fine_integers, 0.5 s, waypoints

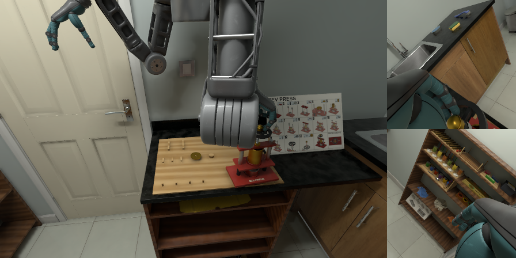R 412 -205 1402, 0 0 -100, 100 0 0, 96, tips 15 -12 123, 21 106 124, 4 106 125, -13 107 122. L -183 128 1122, 0 1 -100, 79 -61 -1, 21, tips 15 -28 125, 24 -64 126, 6 -64 126, -10 -40 66. Base. Camera 250 593 1465, -28 -81 -51, -94 34 -2
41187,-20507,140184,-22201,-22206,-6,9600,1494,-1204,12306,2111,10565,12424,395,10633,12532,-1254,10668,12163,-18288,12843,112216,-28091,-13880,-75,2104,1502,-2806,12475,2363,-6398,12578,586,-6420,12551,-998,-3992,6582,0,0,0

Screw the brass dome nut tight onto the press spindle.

41166,-20566,140180,-22203,-22215,16,9600,1492,-1200,12307,2112,10562,12425,393,10631,12533,-1256,10666,12164,-18384,12707,112166,-30906,-5538,-41,173,1709,-5418,11518,2225,-5056,12098,585,-5212,12047,-1000,-4051,6103,-10,13,1
